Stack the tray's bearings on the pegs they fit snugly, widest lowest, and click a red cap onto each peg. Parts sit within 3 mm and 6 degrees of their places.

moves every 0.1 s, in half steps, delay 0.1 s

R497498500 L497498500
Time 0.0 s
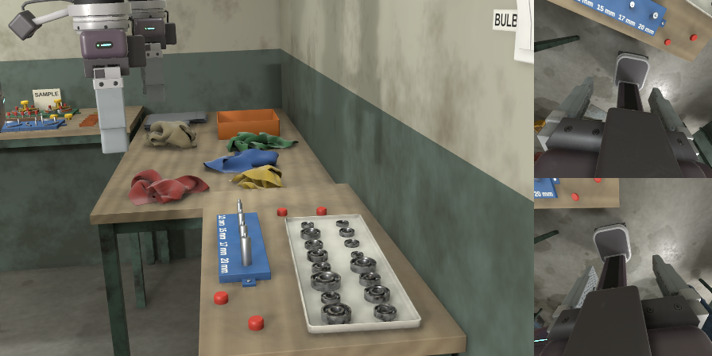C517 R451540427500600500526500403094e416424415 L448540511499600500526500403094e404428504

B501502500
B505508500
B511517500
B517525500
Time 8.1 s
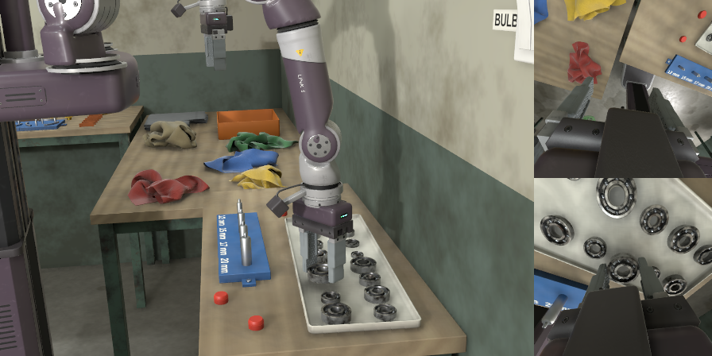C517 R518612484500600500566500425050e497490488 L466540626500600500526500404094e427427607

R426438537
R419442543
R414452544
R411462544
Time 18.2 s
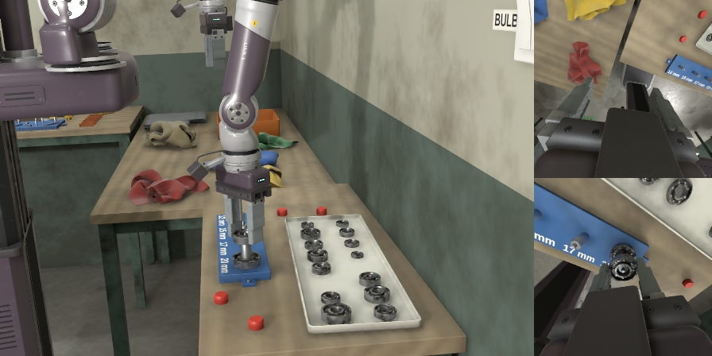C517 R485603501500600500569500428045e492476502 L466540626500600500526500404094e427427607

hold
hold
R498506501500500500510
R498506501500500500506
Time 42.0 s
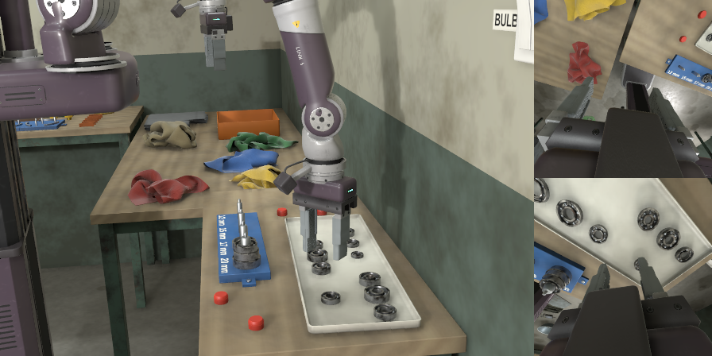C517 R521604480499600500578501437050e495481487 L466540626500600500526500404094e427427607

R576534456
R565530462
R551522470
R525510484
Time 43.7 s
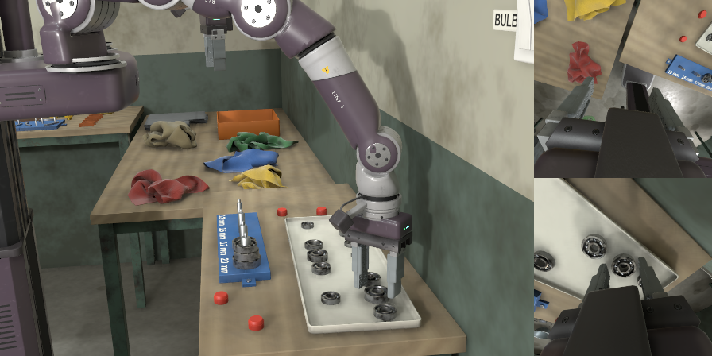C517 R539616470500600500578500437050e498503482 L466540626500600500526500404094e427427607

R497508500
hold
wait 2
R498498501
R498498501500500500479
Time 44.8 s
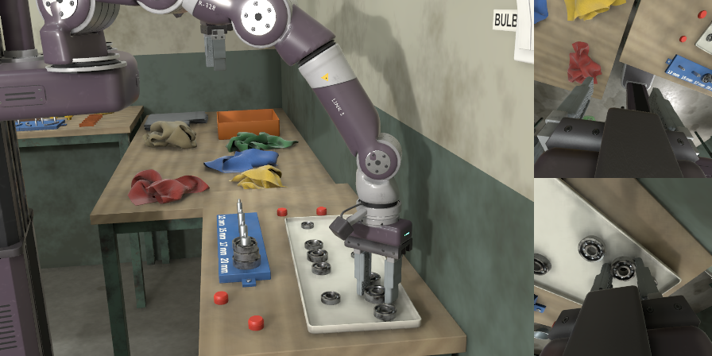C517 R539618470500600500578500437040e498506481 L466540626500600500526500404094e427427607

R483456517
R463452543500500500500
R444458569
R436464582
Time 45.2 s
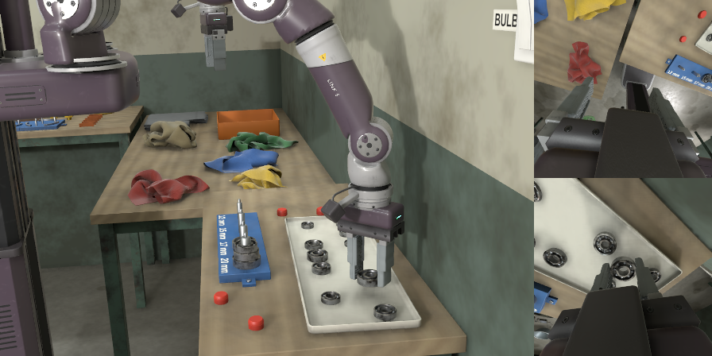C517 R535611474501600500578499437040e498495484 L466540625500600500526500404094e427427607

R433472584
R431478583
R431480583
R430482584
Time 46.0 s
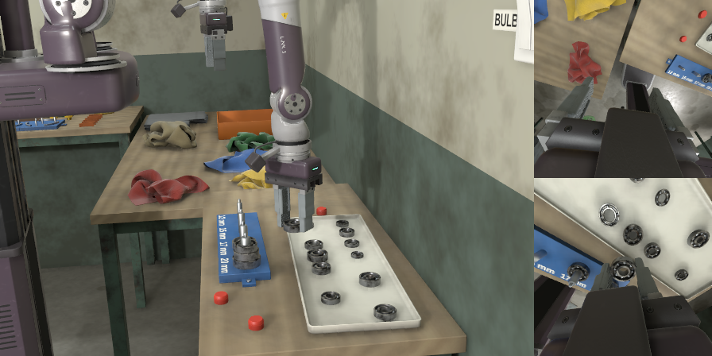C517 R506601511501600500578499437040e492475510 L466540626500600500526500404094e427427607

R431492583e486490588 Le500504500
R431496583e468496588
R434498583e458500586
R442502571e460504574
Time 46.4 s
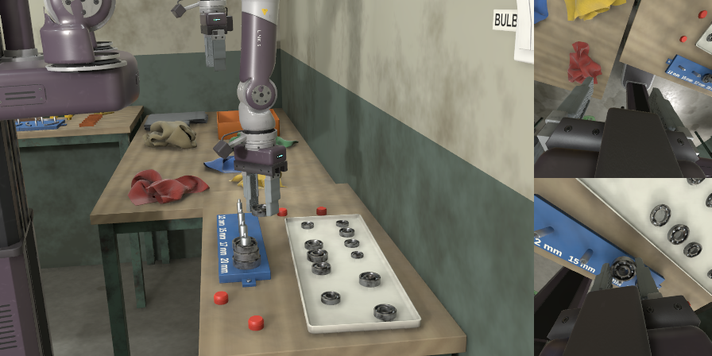C517 R491600529501600499578499437040e488473529 L466540626500600500526500404094e427427607

R456504551e469506553
R475504526e484506527
Re495502510
hold
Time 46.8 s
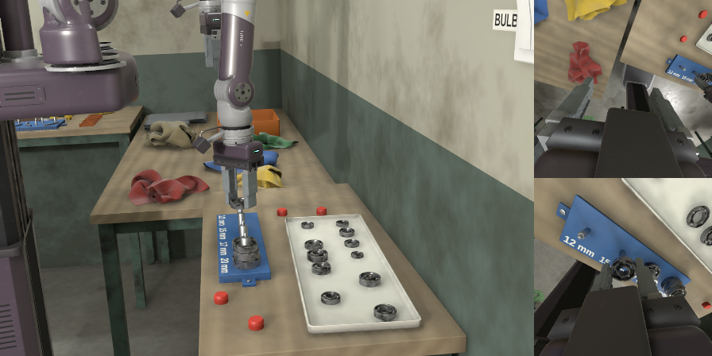C517 R482601541501600499578499437040e481474541 L466540626500600500526500404094e427427607

hold
hold
hold
hold
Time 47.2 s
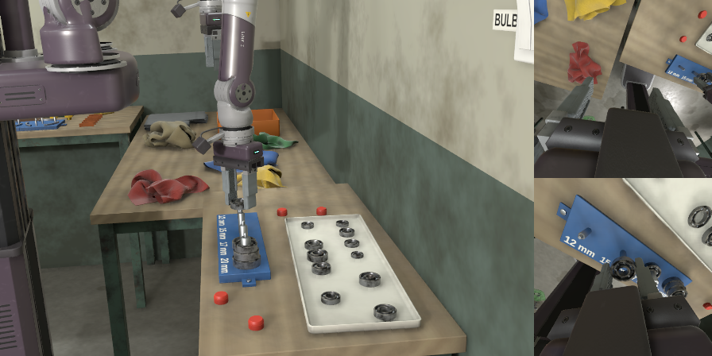C517 R482601541500600500578500437040e481474541 L466540626500600500526500404094e427427607

hold
hold
R500508497
R499518496
R497518497
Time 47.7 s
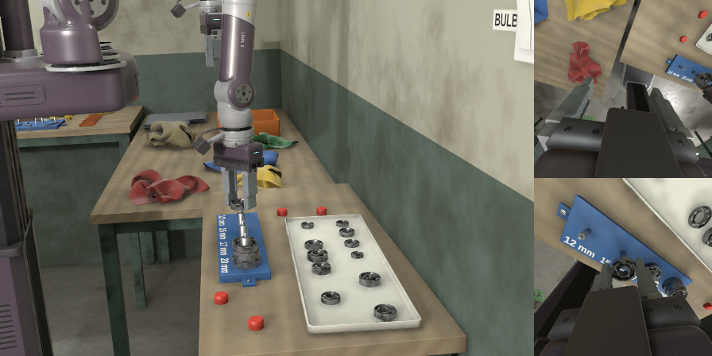C517 R482602541500600500578500437040e481475541 L466540626500600500526500404094e427427607

R499514498
R499512498
R497512497
hold
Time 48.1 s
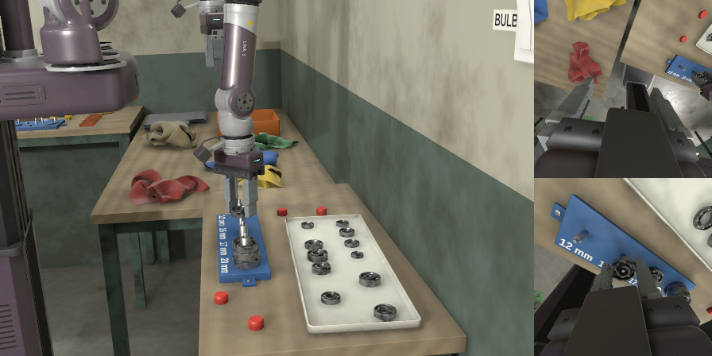C517 R482605541500600500578500437040e482478542 L466540626500600500526500404094e427427607

hold
R497506497
hold
R497508497500500500510
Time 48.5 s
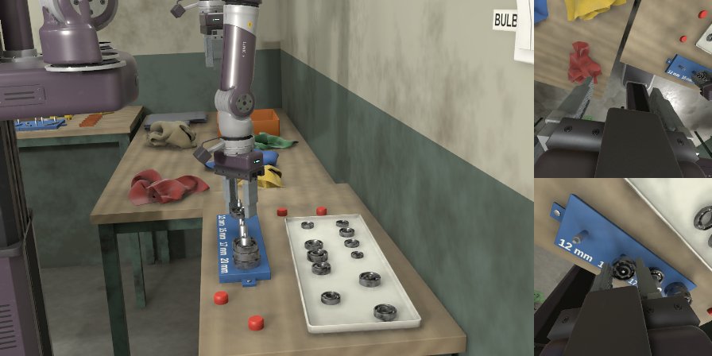C517 R482606541500600500578500437040e482479542 L466540626500600500526500404094e427427607

R497508497500500500506
R499504498
hold
R497494500
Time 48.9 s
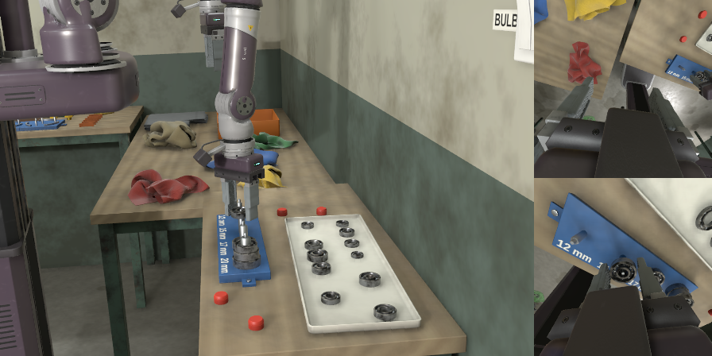C517 R482607541500600500578500437046e483480542 L466540626500600500526500404094e427427607

R499480498
R499468498
R499476498
hold
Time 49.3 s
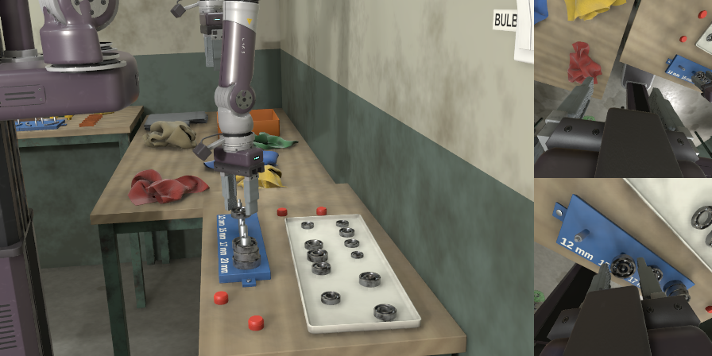C517 R482603541500600500578500437046e482476542 L466540626500600500526500404094e427427607

hold
hold
hold
R499498498500500500476
hold
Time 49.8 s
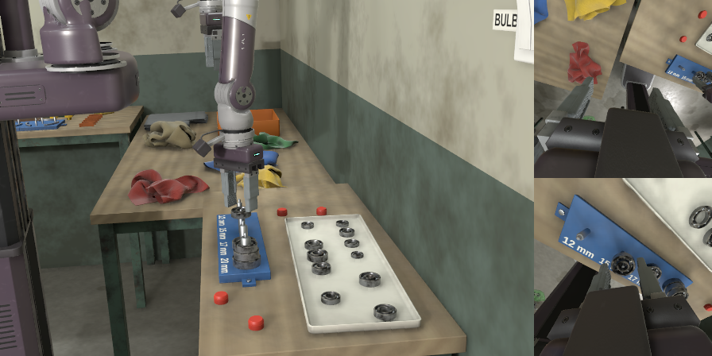C517 R482602541500600500578500437046e481475541 L466540626500600500526500404094e427427607

hold
hold
R499500498
R499508498
R499518498
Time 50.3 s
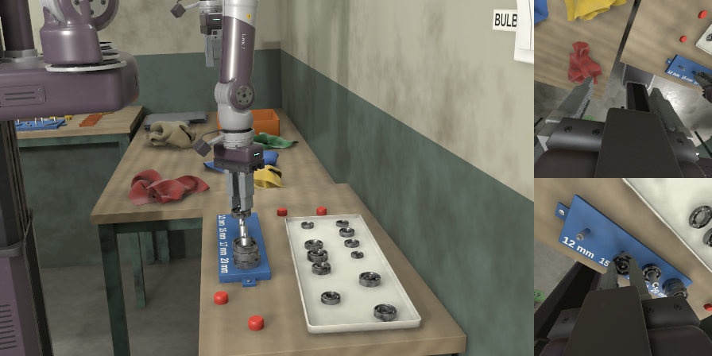C517 R482602541500600500578500437022e482475541 L466540626500600500526500404094e427427607

R499526498
R497538497
R497548497
R497552497
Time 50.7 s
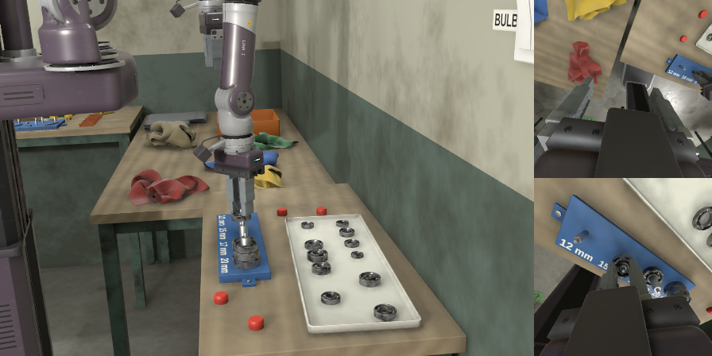C517 R482606541501600500578500437022e482479542 L465540626500600500526500404094e427427607

R497546497
R497536497
R497526497
R497516497
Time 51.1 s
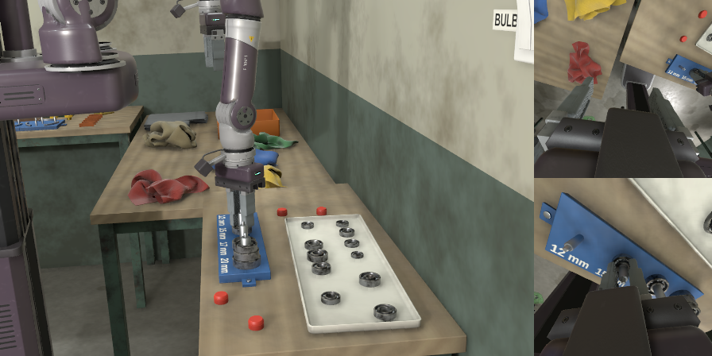C517 R482612541500600500578500437022e483485543 L466540626500600500526500404094e427427607

R497510497
R497502497
R497500497
hold
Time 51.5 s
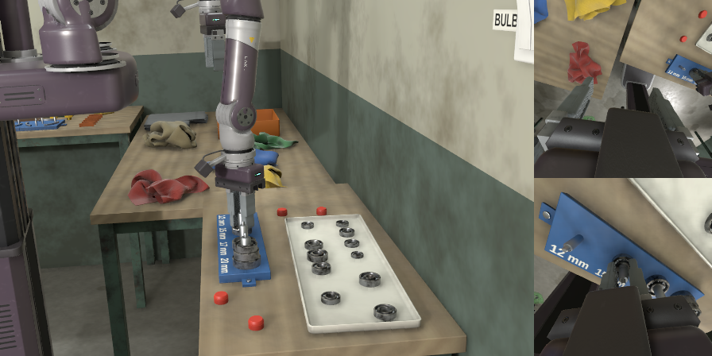C517 R482612541500600500578500437022e483485543 L466540626500600500526500404094e427427607

hold
hold
R497456497500500500526
R503418492
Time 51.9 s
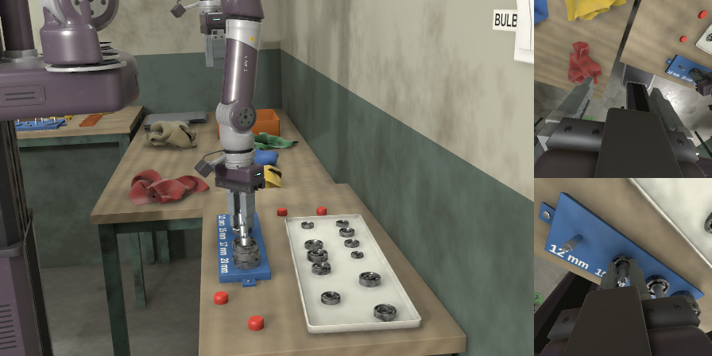C517 R482612541500600500578500437022e483485543 L466540626500600500526500404094e427427607

R528428474
R553456454
R570488443
R576514438
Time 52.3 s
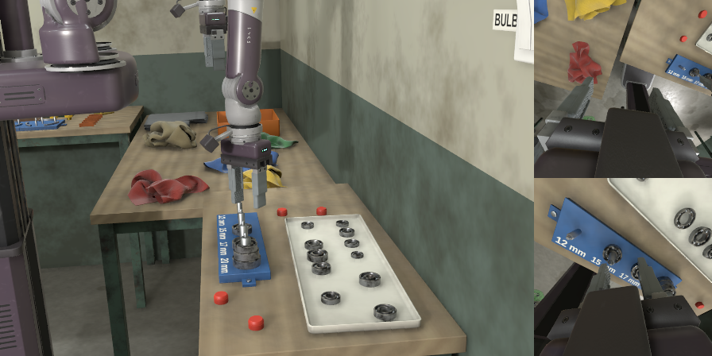C517 R488598536500600500578500437048e485471534 L465540626500600500526500404094e427427607

R574528436
R573532440
R570536440
R568536441
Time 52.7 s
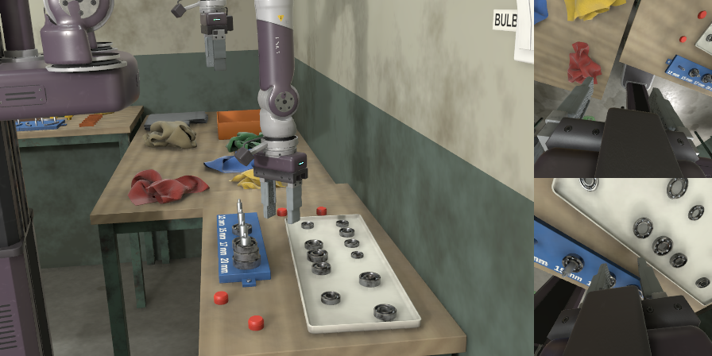C517 R505604522500600500578500437048e494477520 L466540626500600500526500404094e427427607

R559534449
R546528461
R526514478
hold
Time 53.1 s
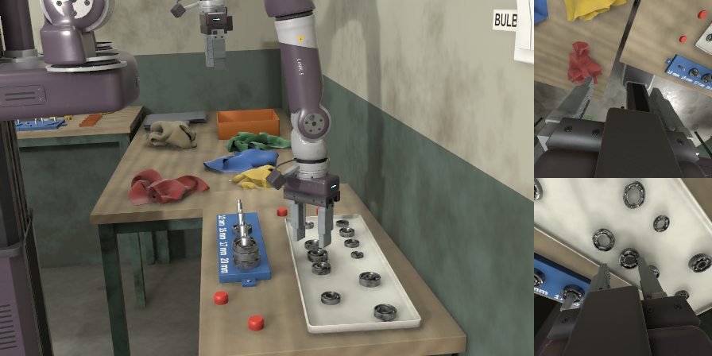C517 R517611512499600500578501437048e498487510 L466540626500600500526500404094e427427607

hold
hold
R500512500
R500526500
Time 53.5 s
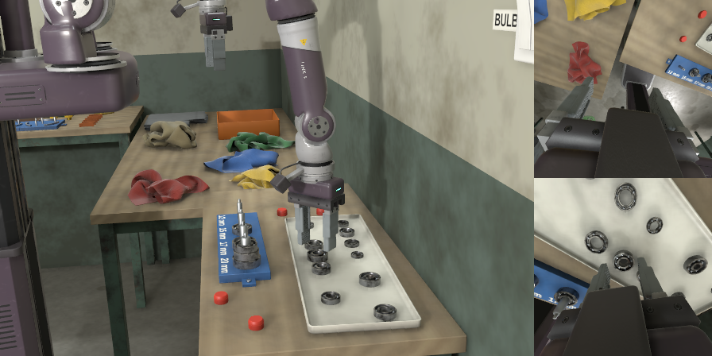C517 R518612511500600500578500437048e499488509 L466540626500600500526500404094e427427607

R500526500
R500518500
hold
R497500500
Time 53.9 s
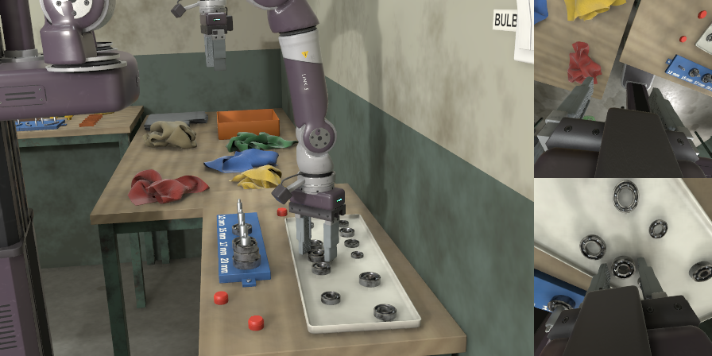C517 R519617511500600500578500437048e499493510 L466540626500600500526500404094e427427607

hold
hold
R499498498500500500479
hold
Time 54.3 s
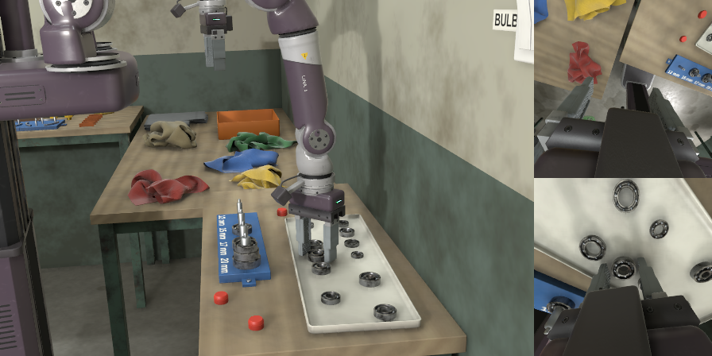C517 R519618511500600500578500437048e499493510 L466540626500600500526500404094e427427607

hold
hold
R496494501
R490476503
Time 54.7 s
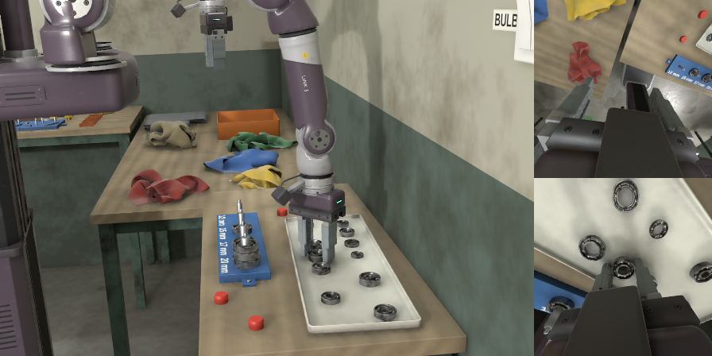C517 R519618511500600500578500437039e499493509 L466540626500600500526500404094e427427607

R481456506
R457444511
R433442518
R423448524
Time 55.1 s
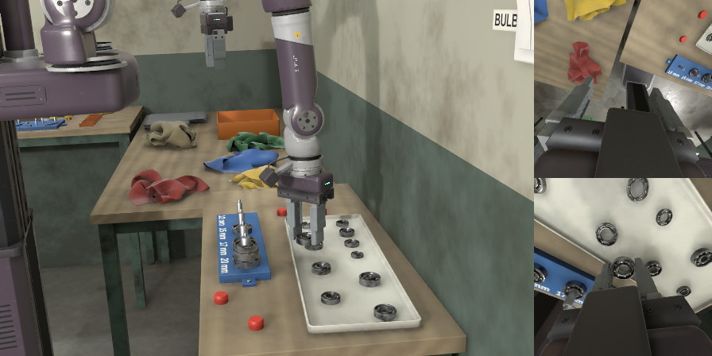C517 R512608513501600500578499437039e497484511 L466540626500600500526500404094e427427607

R419454525e482450531 Le501502502
R415462523e485460534 Le501504502
R415474523
R426494521
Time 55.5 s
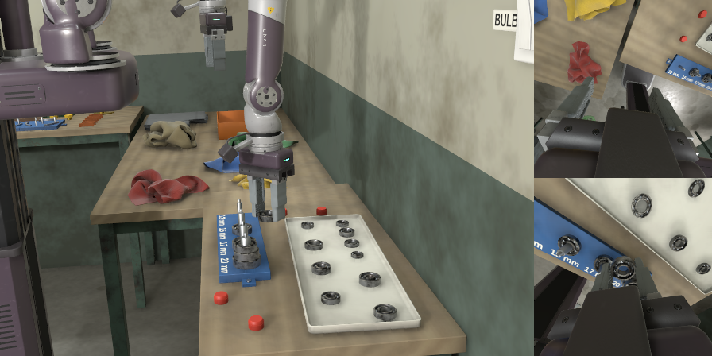C517 R494599518501600500578499437039e493472518 L466540626500600500526500404094e427427607

R442510515
R467510507
hold
hold
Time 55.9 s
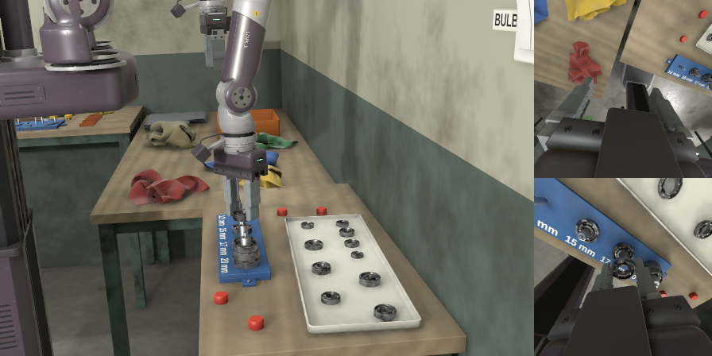C517 R484600521500600500578500437039e490473524 L466540626500600500526500404094e427427607

hold
R499508498
R497518500
R497520500
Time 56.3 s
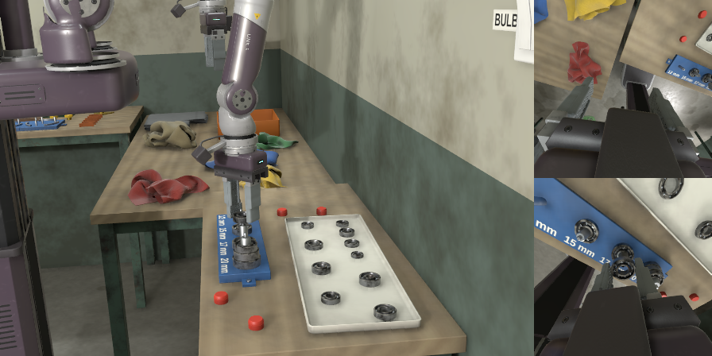C517 R484601521500600500578500437039e490474524 L466540626500600500526500404094e427427607

R499516498
R499512498
R499510498
R499508498
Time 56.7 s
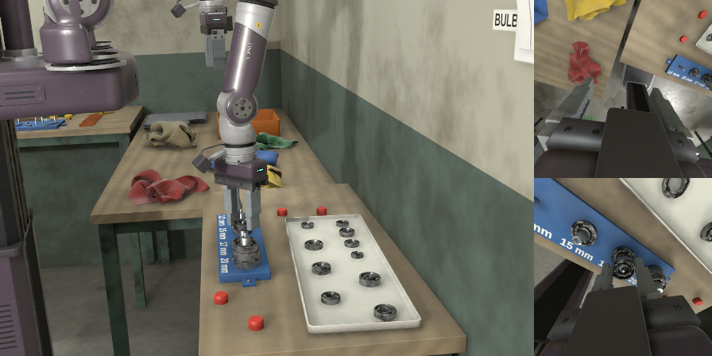C517 R484605521500600500578500437039e491478524 L466540626500600500526500404094e427427607

hold
hold
hold
R499504498500500500510
R499504498500500500505
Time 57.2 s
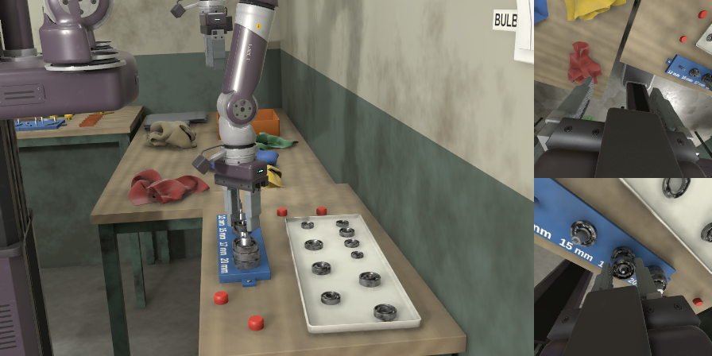C517 R484605521500600500578500437039e491478524 L466540626500600500526500404094e427427607

R497500500
R497482500
R497470500
R497478500
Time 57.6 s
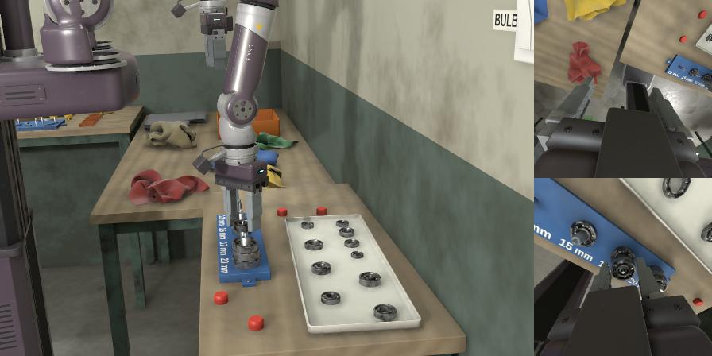C517 R484604521500600500578500437044e491478524 L466540626500600500526500404094e427427607

R499492498
hold
hold
hold
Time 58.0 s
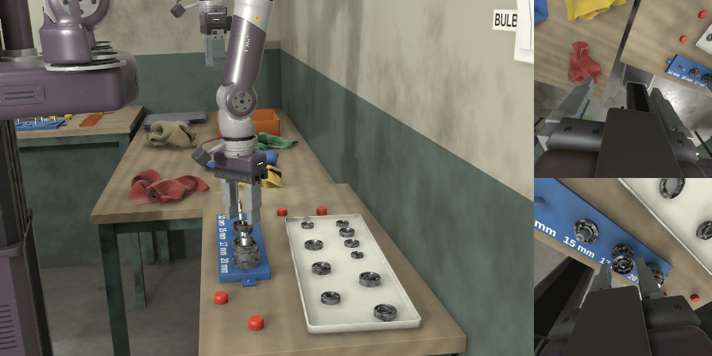C517 R484601521500600500578500437044e490475524 L466540626500600500526500404094e427427607

hold
R497498500500500500480
hold
hold
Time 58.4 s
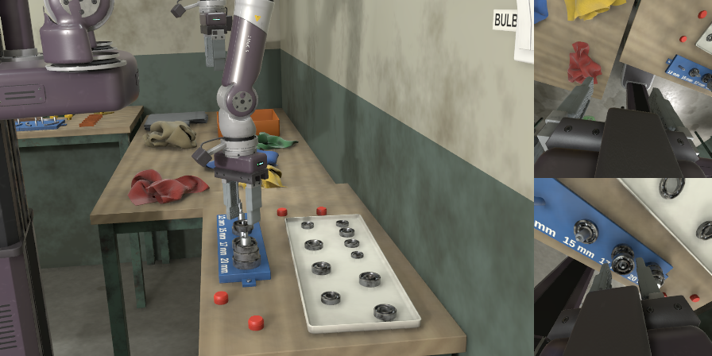C517 R484601521500600500578500437029e490475524 L466540626500600500526500404094e427427607

hold
R499504498
R499512498
R499524498
